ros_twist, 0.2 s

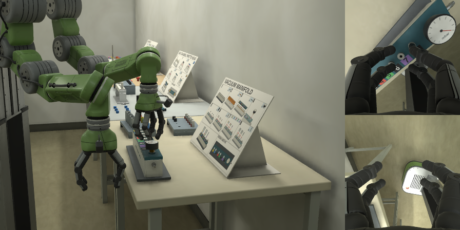R 366 -462 934, 0 0 -100, -96 -27 0, 68, tips 18 -42 146, 18 42 146, -18 42 146, -18 -42 147. L 458 -127 967, 0 0 -100, -52 -85 0, 22, tips 19 18 146, 18 -20 147, -18 -20 146, -18 19 146. Base. Camera 634 -1548 1384, -7 97 -23, 100 7 0

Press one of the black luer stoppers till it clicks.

right_twist: {linear: {x: -0.003, y: 0.000, z: 0.001}, angular: {x: 0.00, y: 0.00, z: 0.00}}
right_gripper: {position: 0.068}
right_thumb: {thumb_x: 0.000, thumb_y: 0.000, thumb_z: 0.000}
right_index: {index_x: 0.000, index_y: 0.000, index_z: 0.000}
right_middle: {middle_x: 0.000, middle_y: 0.000, middle_z: 0.000}
right_ring: {ring_x: 0.000, ring_y: 0.000, ring_z: 0.000}
left_twist: {linear: {x: -0.003, y: 0.000, z: -0.049}, angular: {x: 0.00, y: 0.00, z: 0.00}}
left_gripper: {position: 0.024}
left_thumb: {thumb_x: 0.000, thumb_y: 0.000, thumb_z: 0.000}
left_index: {index_x: 0.000, index_y: 0.000, index_z: 0.000}
left_middle: {middle_x: 0.000, middle_y: 0.000, middle_z: 0.000}
left_ring: {ring_x: 0.000, ring_y: 0.000, ring_z: 0.000}
cmd_vel: {linear: {x: 0.000, y: 0.000}, angular: {z: 0.00}}
